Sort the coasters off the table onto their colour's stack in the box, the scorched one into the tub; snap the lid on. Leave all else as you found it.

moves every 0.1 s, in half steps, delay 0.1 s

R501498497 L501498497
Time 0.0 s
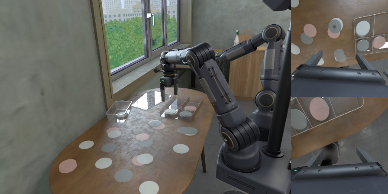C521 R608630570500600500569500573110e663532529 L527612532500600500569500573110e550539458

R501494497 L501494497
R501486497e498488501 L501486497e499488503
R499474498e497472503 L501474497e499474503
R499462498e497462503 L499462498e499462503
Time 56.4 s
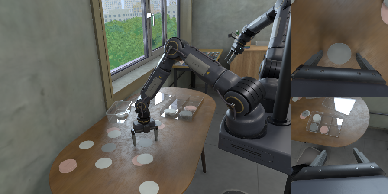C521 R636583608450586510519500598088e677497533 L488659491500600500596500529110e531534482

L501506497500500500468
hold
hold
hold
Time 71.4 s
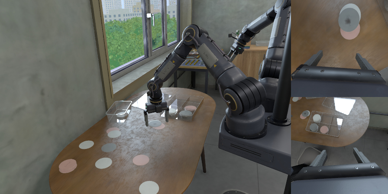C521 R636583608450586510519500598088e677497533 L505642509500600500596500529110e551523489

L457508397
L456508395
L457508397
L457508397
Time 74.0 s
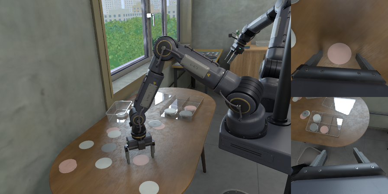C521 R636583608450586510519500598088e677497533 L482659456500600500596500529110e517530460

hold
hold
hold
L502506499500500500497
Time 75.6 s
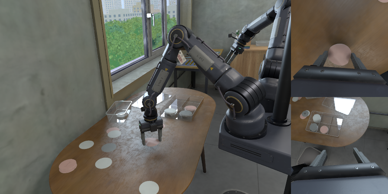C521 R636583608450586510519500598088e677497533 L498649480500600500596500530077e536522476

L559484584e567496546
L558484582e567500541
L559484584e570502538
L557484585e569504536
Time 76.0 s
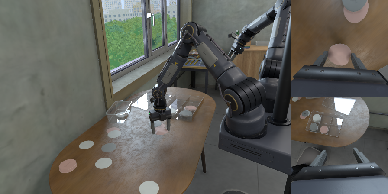C521 R636583608450586510519500598088e677497533 L512646499500600499596500530077e551520486

L559484584e568508532
L560482586e566510529
L557484585e563514526
L556486583e558518524
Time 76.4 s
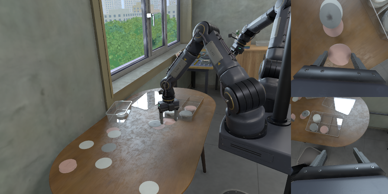C521 R636583608450586510519500598088e677497533 L525642518500600499596501530077e567522493

L558488582e552522522
L560490586e550526522
L560494586e544532523
L557496585e540536522
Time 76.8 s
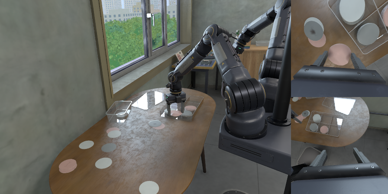C521 R636583608450586510519500598088e677497532 L538640537500600499596501530077e579527499

L557496585e535540522
L560498586e531546522
L558500582e522550521
L559500584e516556522
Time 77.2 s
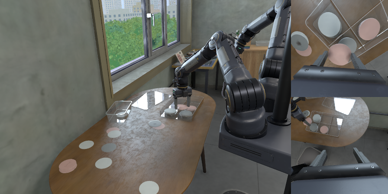C521 R636583608450586510519500598088e677497532 L551639556500600499596501530077e587536503

L557500585e509564522
L554504584
L546518570
L537534552
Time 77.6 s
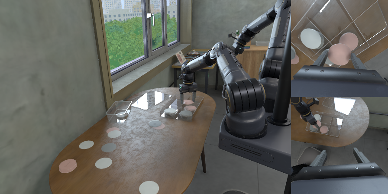C521 R636583608450586510519500598088e677497532 L563640575499600499596501530077e589550508

L520546528
L506554508
L500544500
L501526497502502499512
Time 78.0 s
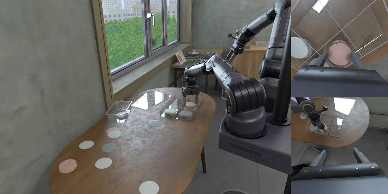C521 R636583608450586510519500598088e677497532 L568650583500600499596501530077e586565511

L498510496
L498502496
hold
hold
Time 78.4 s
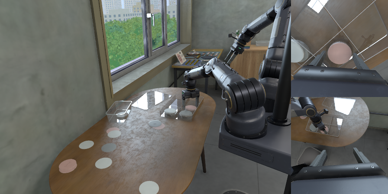C521 R636583608450586510519500598088e677497532 L568654583500600500596500529089e585567511

hold
L501482497
L498464496
L496448495
L489442489500500500522
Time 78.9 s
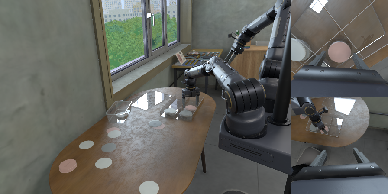C521 R636583608450586510519500598088e677497532 L568650583500600500596500529089e586564511

L469450472
L443464452e502440488
L428480441
L420492438
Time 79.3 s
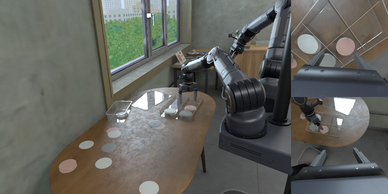C521 R636583608450586510519500598088e677497532 L561640577500600500596500529105e587552509

L416498433
L416498433
L416498433
L417498435e460478488
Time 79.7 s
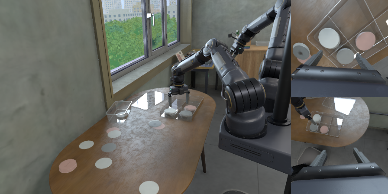C521 R636583608450586510519500598088e677497532 L543639564500600500596500529110e580542506

L416500433
L417500435
L417500435
L417502435
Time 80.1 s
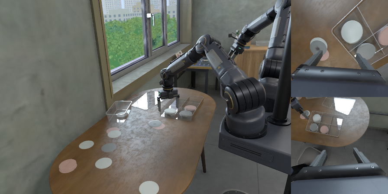C521 R636583608450586510519500598088e677497533 L524640550500600500596500529110e569537503

L416504433e448498485
L418506434
L417506435501498502500
L417506437
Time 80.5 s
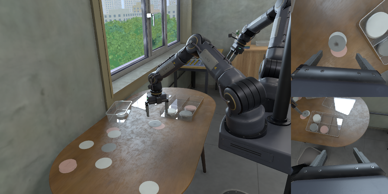C521 R636583608450586510519500598088e677497533 L506641536500600500596500529110e557535499

L417506435
L416506433
L416508433e442520474
L417508435e444526474
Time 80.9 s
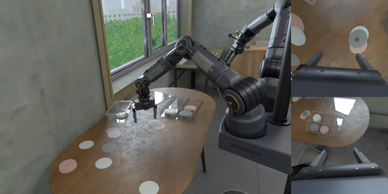C521 R636583608450586510519500598088e677497533 L488642522500600500596500529110e543536493

L417508435e441526468
L418506434e442526464
L416506433e442534464
L417508435
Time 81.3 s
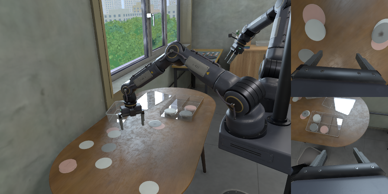C521 R636583608450586510519500598088e677497533 L469644508500600500596500529110e530542486

L416508433
L418508434
L423512439
L429518445
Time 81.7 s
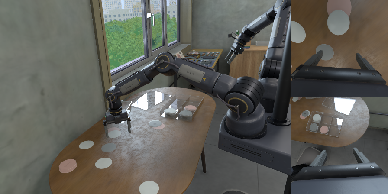C521 R636583608450586510519500598088e677497532 L450646494500600500596500529110e517551476

L452524462
L473524477
L489514489
L498504496
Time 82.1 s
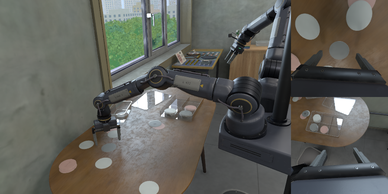C521 R636583608450586510519500598088e677497532 L439651486500600500596500529110e509563467

hold
hold
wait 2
L500498500
hold
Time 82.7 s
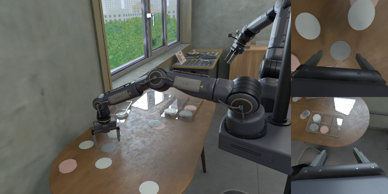C521 R636583608450586510519500598088e677497532 L438652485500600500596500530110e509563467

L502500499
hold
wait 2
L506512498
L507524497
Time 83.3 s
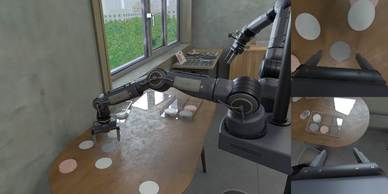C521 R636583608450586510519500598088e677497532 L438652486500600500596500530110e509564467

L507528497
L504522498
L502516499
L502510499
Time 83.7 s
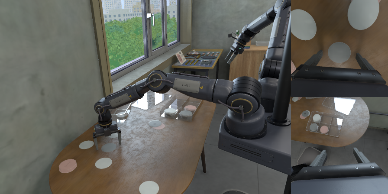C521 R636583608450586510519500598088e677497532 L440657485500600500596500530110e509566467

L502506499
L502504499
L502504499500500500468
hold
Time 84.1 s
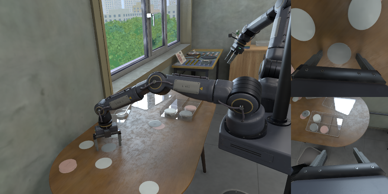C521 R636583608450586510519500598088e677497533 L440659485500600500596500529110e509568467

hold
hold
hold
hold
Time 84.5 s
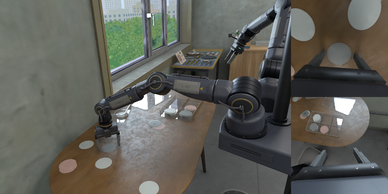C521 R636583608450586510519500598088e677497533 L440659486500600500596500529089e509568467

L501504497
hold
hold
hold
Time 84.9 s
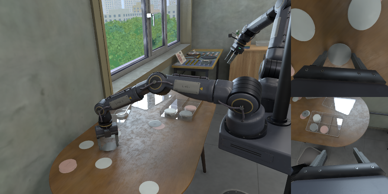C521 R636583608450586510519500598088e677497533 L440659486500600500596500529079e509568467

L504494498
L510482504
L529468518
L552464532e539434547
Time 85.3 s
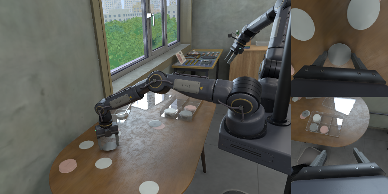C521 R636583608450586510519500598088e677497533 L440657486500600500596500530079e509566468

L572468544
L584476550
L590482556
L590484556
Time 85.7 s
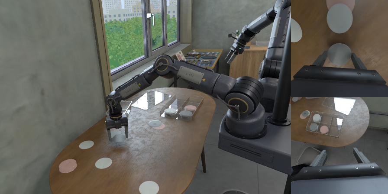C521 R636583608450586510519500598088e677497532 L455651495500600500596500530079e519550478

L588484554
L590484556e563466541
L590484554e566470540
L588484554e563472532
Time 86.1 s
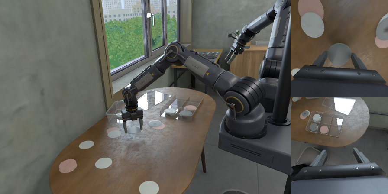C521 R636583608450586510519500598088e677497533 L475648508500600500596500529079e533540487

L590484556e564476530
L590484556e566480529
L590484556e567482526
L588484554e566486522
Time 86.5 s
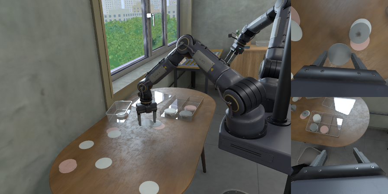C521 R636583608450586510519500598088e677497533 L495644520499600500596501529079e548534494

L588484554
L590484556
L592486555
L590488554
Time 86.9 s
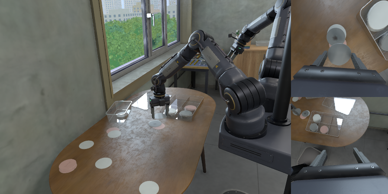C521 R636583608450586510519500598088e677497533 L515641533499600500596501530079e563531498

L590492556e565508516
L588494556e565514516
L590496556e560516514
L590500554e555520512
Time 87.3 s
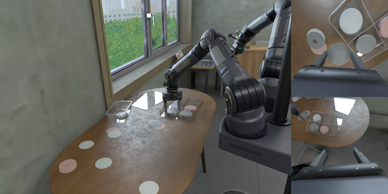C521 R636583608450586510519500598088e677497533 L535639546499600500596501530079e577532501

L584510550e548528512
L573522545e541536515
L546536528
L522546512
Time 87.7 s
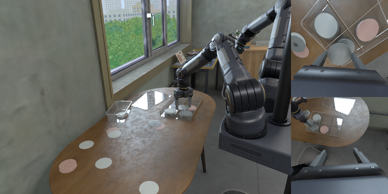C521 R636583608450586510519500598088e677497532 L551641556499600500596501529079e589537504

L505542502
L502528499502502499510
L501512497
L499502498500500500500
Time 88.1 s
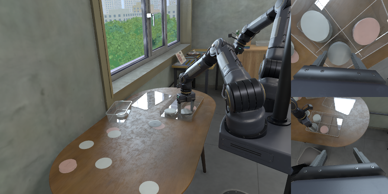C521 R636583608450586510519500598088e677497532 L556651559500600500596500529079e589543506

hold
hold
hold
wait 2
L501482497
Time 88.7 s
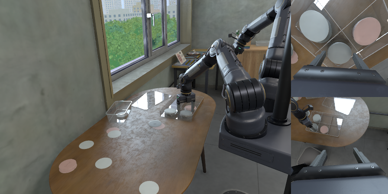C521 R636583608450586510519500598088e677497532 L556651559500600500596500529089e589544507

L501462497
L501438497
L498424496
L498432496e508466484
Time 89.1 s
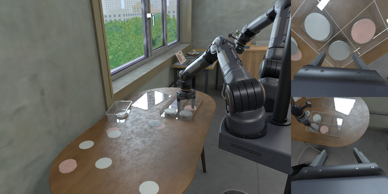C521 R636583608450586510519500598088e677497532 L556643559500600500596500529089e589539505

L501452497e509480490
L501474497
L499492498
L499498498
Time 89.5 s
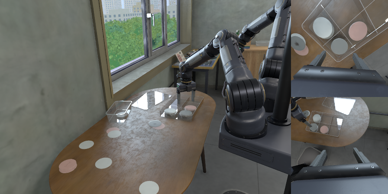C521 R636583608450586510519500598088e677497532 L556632559500600500596500529089e591533502

hold
hold
hold
B503500499
B513501497
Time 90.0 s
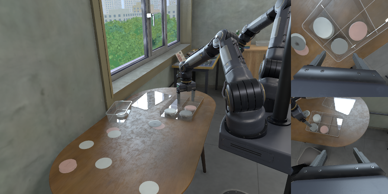C521 R636583608450586510519500598088e677497532 L556632559500600500596500529089e591533502

B527501494
B540502491
B550502489
B557502488
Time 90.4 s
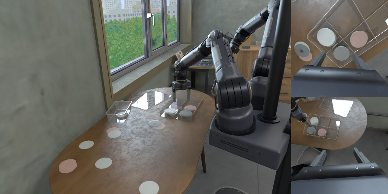C521 R629583616450586511521500598088e670497539 L548632569499600500596500527089e584533509

B560502487
B559502487
B556502488
B547502490
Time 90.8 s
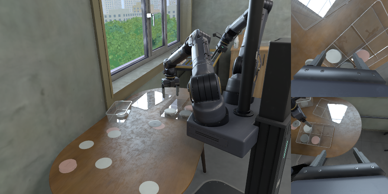C521 R616583634450586513525500597088e654497554 L533633590500600500597500523089e566533528

B537502492
B525501494
B510500497
hold
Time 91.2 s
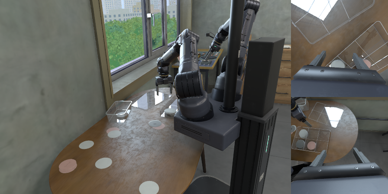C521 R609583644451586514527500596088e644497564 L525633601500600500598500521089e556532541

hold
hold
hold
hold
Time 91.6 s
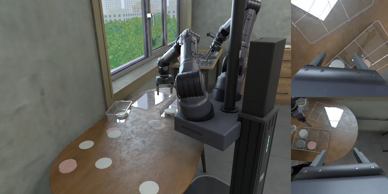C521 R610583643451586514527500596088e644497564 L526632601500600500598500521089e556532541

hold
hold
L493500479500498500522
L487504458500494500500
L482506440500482500500
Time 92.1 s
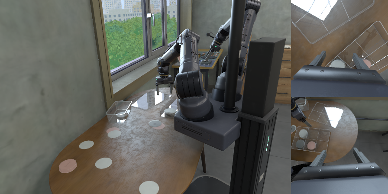C521 R610583643451586514527500596088e644497565 L525633600500600500598500522089e556532541

L477508429500472500500
L473508425500466500500
L472508423500462500500e504476483
L476506426500462500500e503480486
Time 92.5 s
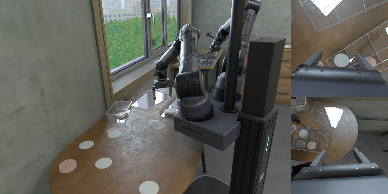C521 R610583643451586514527500596088e644497565 L520635585500600500592500540110e555525537

L476508428500462500500e497482488
L476508426500462500500e494484490
L476508426500464500484
L476508426500464500500
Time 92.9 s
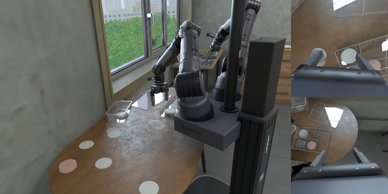C521 R610583643451586514527500596088e644497565 L514637569500600500576500565110e555521534

L474510426500462500500
L474514426500462500500
L476520428500464500500
L478536431500468500500e461508510
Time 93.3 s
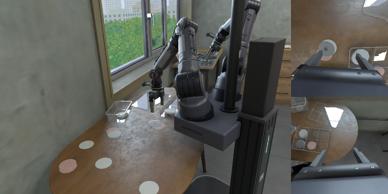C521 R610583643451586514527500596088e644497565 L509639554500600501555500584110e549517532

L479548439500474500500
L485548459500484500500
L493542477
L500524489
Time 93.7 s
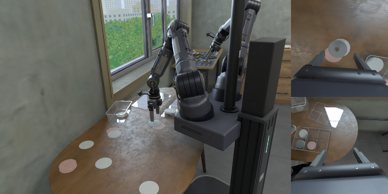C521 R610583643451586514527500596088e644497565 L504648541500600500537500593094e538520534

L500506496
hold
hold
L499512498
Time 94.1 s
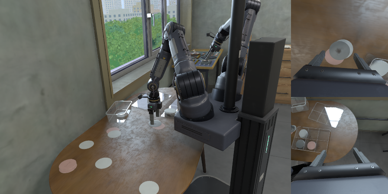C521 R610583643451586514527500596088e644497565 L504652540500600500537500593094e535521535

L501526497
L501528497
L501522497
L499514498500500500500
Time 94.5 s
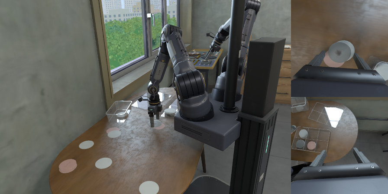C521 R610583643451586514527500596088e644497565 L504657540500600500537500593094e532524537

L499510498
L501506497
L501506497
hold
L501506497500500500484
